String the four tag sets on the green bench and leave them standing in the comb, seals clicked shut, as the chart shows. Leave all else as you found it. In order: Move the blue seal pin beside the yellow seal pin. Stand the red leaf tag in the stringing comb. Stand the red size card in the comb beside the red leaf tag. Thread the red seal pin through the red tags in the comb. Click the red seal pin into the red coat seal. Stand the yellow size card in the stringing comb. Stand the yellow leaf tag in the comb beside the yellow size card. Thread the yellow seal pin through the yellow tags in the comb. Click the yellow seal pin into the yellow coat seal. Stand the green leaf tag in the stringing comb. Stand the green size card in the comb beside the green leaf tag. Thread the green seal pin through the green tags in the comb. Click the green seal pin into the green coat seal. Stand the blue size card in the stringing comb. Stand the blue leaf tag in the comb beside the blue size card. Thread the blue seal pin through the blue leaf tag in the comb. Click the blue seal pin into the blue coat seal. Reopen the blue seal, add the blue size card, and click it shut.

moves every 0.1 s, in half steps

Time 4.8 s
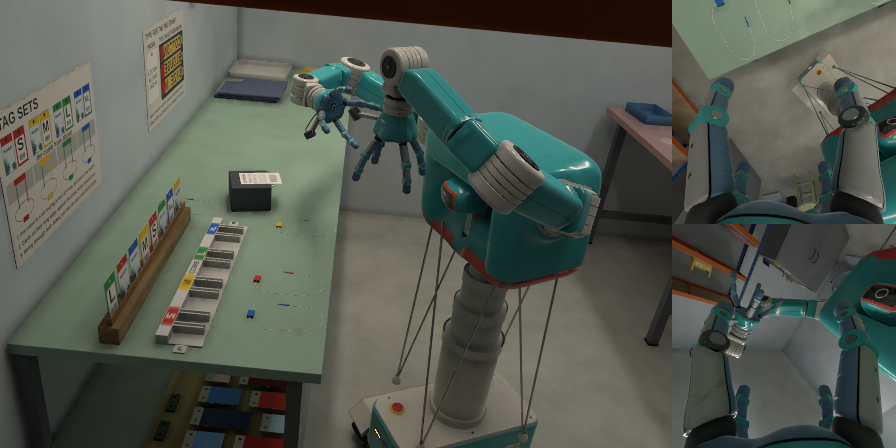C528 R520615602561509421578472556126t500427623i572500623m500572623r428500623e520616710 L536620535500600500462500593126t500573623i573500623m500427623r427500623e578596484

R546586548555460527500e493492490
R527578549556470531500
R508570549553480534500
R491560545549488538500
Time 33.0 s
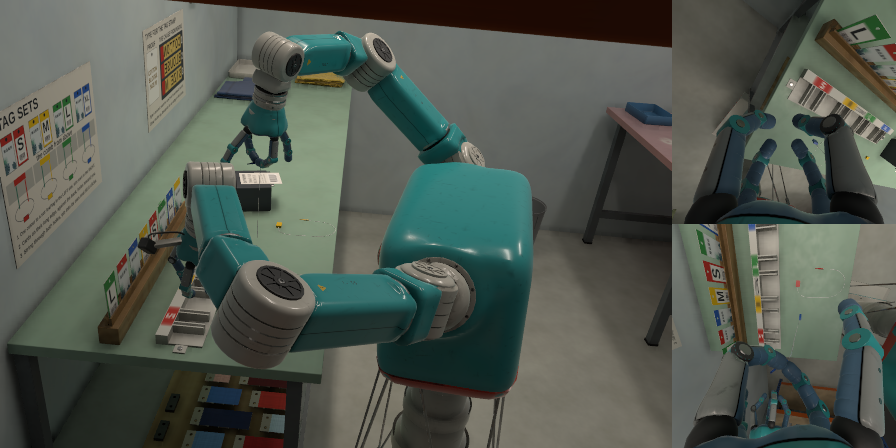C528 R472614526482598511565520427000t500494611i576500622m500506611r425500622e522575576 L453650470485596522406480526030t500522623i521500623m500479623r479500623e489605392

R511494578503490501500
R513496592503490501500
R514498605503490501500
R515498617503490501500
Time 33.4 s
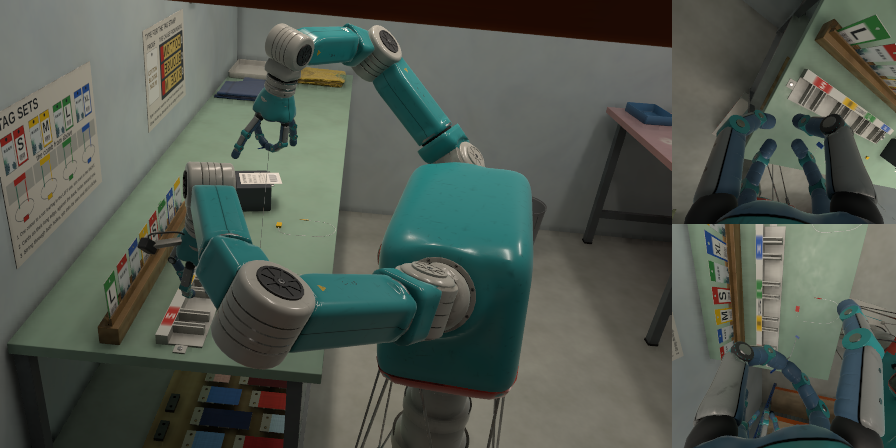C528 R474614544480597511570522432000t500494611i575500622m500506611r425500622e526574596 L453650470485596522406480526030t500522623i521500623m500479623r479500623e489605392

R515498628503490501500
R517496634503490501500
R519498637503490501500e559520594
R519498637503488501500e563524586
